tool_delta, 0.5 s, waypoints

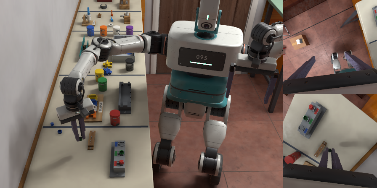R -228 931 930, 2 100 5, -89 4 -46, 13. L 405 744 963, 0 100 0, -97 0 24, 128. Base. Camera 1008, 1 61 79, 100 -2 0

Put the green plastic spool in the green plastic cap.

R585414500507491586496 L500500500 B500500500
